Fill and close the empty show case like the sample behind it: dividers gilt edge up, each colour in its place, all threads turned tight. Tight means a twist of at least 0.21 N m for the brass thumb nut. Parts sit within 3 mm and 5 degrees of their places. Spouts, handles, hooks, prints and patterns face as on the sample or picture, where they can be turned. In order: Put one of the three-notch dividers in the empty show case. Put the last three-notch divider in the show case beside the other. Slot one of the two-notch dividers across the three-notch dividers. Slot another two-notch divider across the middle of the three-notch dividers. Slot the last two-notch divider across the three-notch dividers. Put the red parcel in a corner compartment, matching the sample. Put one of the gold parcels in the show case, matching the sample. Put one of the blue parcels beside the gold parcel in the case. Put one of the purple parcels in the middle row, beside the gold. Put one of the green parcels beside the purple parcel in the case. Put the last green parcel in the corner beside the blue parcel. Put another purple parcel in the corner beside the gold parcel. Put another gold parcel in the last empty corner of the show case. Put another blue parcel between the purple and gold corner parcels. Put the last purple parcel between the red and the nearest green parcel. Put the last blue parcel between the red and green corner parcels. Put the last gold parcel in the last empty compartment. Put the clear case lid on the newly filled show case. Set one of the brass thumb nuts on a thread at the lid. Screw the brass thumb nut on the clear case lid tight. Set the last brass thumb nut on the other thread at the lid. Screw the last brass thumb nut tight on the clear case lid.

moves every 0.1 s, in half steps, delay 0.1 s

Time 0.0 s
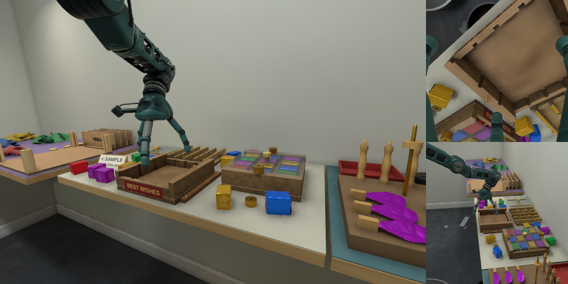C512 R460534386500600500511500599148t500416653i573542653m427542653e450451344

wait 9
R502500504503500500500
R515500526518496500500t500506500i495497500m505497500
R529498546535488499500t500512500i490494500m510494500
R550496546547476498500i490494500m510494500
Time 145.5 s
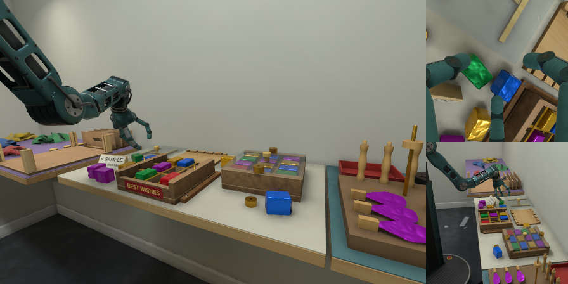C512 R419540457534590527589479459073t500455652i539522652m461522652e407499370

hold
hold
hold
R503524500500498500500
R504546501500496500500
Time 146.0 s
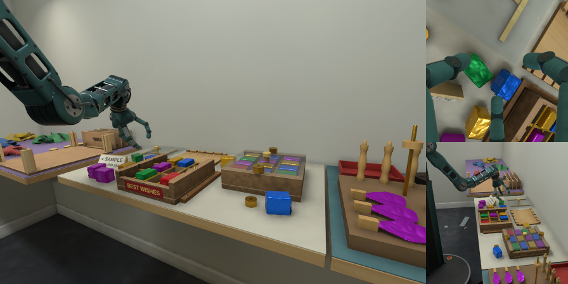C512 R419540457534590527589479459073t500455652i539522652m461522652e407499370

R504546501500496500500
R502532501t500502500i498499500m502499500
R500524500i497498500m503498500
R500518500t500505500i492496499m508496499
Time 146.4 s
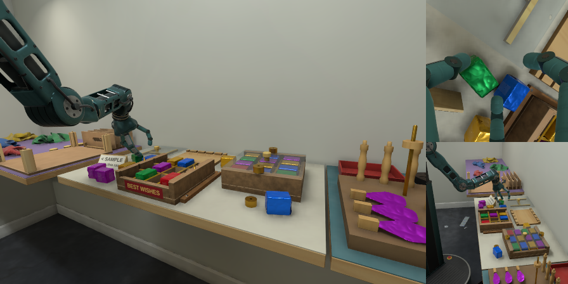C512 R419550457534590527589478461071t500456652i538522652m462522652e407500369

R500510500i497498500m503498500
Rt500508500i496498500m504498500
Rt500504501i497498501m503498501
R500500500t500504500i496498500
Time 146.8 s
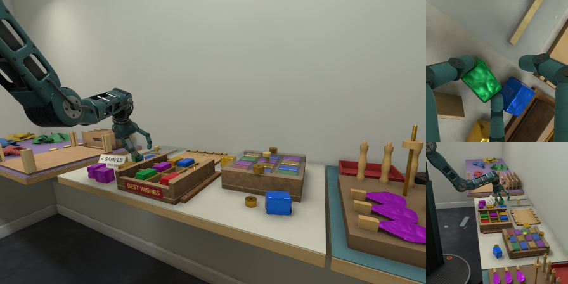C512 R419551457534590527589478461060t500462652i533519652m466519652e407500369

Rt500498500i496498500m499500500
Rt500503499i497498499m504498499
Rt500508498i493496497m509495497
Rt500513497i488493496m514492496
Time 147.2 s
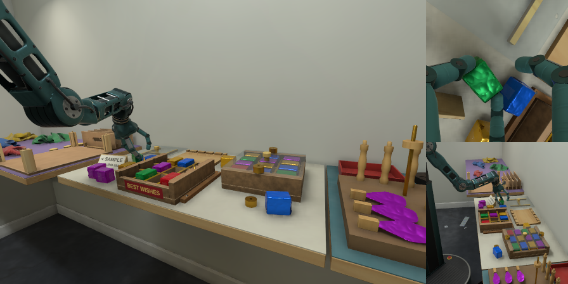C512 R419551457534590527589478461055t500462652i528516652m467519652e407500369

Ri489494496m514492495
R501496498t500512497m515491495
R501484498
R503468497500504500500
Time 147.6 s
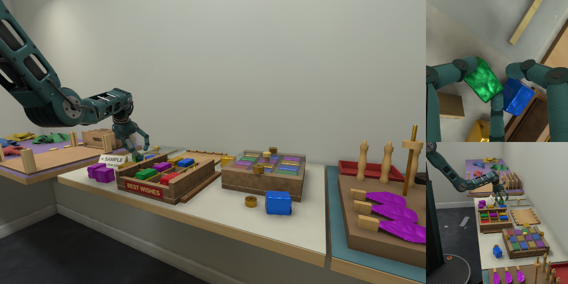C512 R420550457534590527590478461046t500464652i518510648m468518652e407500369

R516444490499512502500
R532426478498522506500
R555430461498532509500
R576446447496538507500
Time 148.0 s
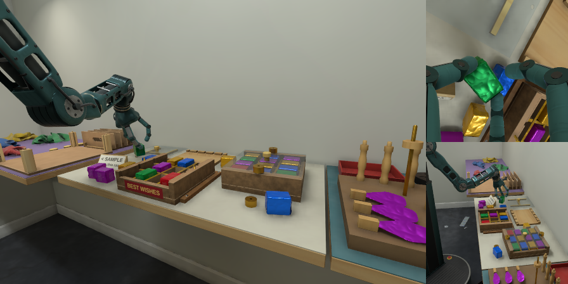C512 R426536452534592521583481448046t500464652i518510648m468518652e409500369

R588464439498542506500
R590478436496546505500
R592490434496550505500
R593494435496552502500
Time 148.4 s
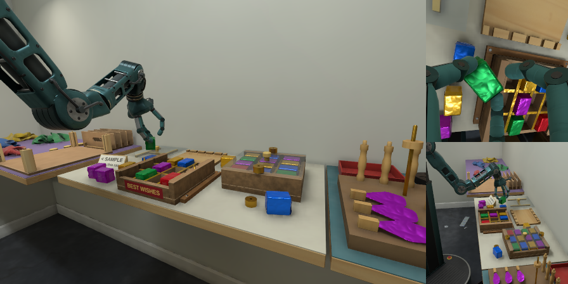C512 R446531438535593508562483423045t500464652i518510648m468518652e416502364

R592498434496552499500
R593500433497552497500
R595502434498548496500
R593502435498544493500
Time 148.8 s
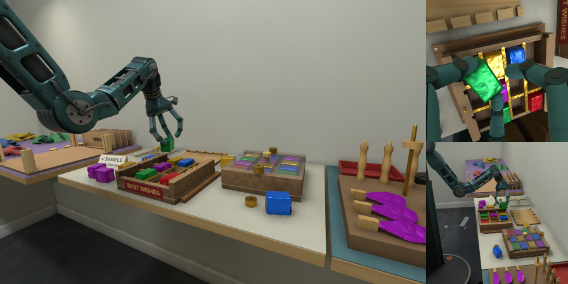C512 R469531421535593491525481405045t500464652i518510648m468518652e422503359

R593506435498540493500
R589510437498536493500
R573514447498528493500
R550518464498516496500
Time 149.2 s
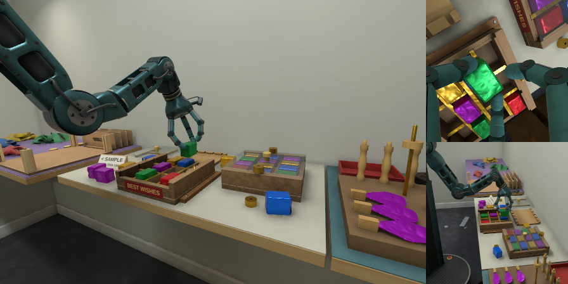C512 R486533408536591481500480402045t500464652i518510648m468518652e427503355

R527514481500508497500
hold
hold
hold
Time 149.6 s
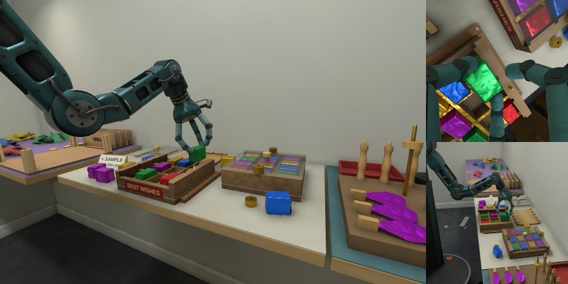C512 R488535407536591480498480402045t500464652i518510648m468518652e428503354

hold
R499500502500498500500
R500502503500496500500
R500508503500496500500
R499514502
